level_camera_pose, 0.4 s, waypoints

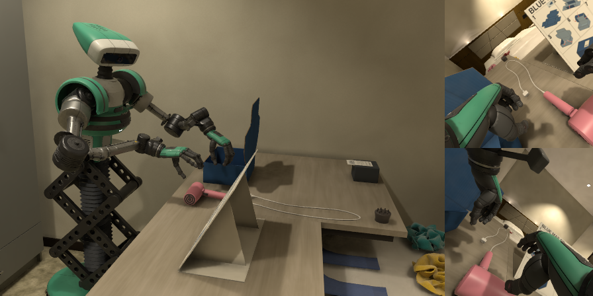R -102 531 1578, 58 81 -12, 79 -59 -17, 72, tips 15 3 124, 21 90 126, 4 90 125, -13 91 122, -27 89 109. L 9 533 1695, 5 99 -11, -89 9 45, 29, tips 15 -25 124, 20 -69 125, 4 -69 125, -12 -70 121, -27 -71 109. Base. Camera 1462, 1 27 96, 100 -3 0
R475633644558581488579441483072t500500500i500500500m500500500r500500500l500500500 L502633674505599489411509545029t500500500i500500500m500500500r500500500l500500500 B500500500

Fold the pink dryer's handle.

R475633645558581488579441483072r500499500l499504499 L505640660504598481405510531030m500499500r500499500 B501500500
